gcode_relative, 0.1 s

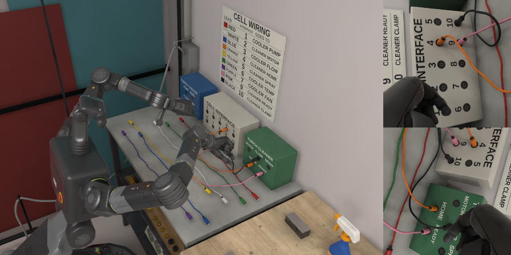R 608 -272 170, 46 -62 -63, 68 71 -20, 19, tips 15 23 124, 15 70 125, 7 44 74, -10 40 66, -22 39 60. L 635 150 143, 50 51 -70, -72 69 -1, 18, tips 15 -23 124, 15 -71 126, 6 -43 74, -10 -40 66, -21 -39 60. Base. Camera -131 -1243 1215, 40 70 -59, 87 -49 0

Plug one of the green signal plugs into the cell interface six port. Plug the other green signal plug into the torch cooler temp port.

T1 G91 G1 X0.0 Y-12.5 Z-1.8 A0.9 B-0.8 C-4.0 S18.7
T2 G91 G1 X-3.8 Y13.3 Z-1.2 A0.1 B0.1 C3.2 S18.5
